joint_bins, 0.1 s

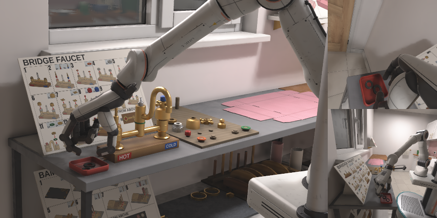R joints -46 27 102 36 26 -58, 454 529 32, -8 4 -100, 45 90 0, 23, tips 24 36 155, 24 97 157, 9 62 102, -14 57 91, -31 57 81. Torso joints 407. Base. Camera -927 921 559, 88 -39 -26, -39 -92 4

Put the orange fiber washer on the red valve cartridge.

130 123 124 117 137 134 42 128 128 128 128 128 128 128 128 128 128 128 128 128 128 129 128 128 128 128
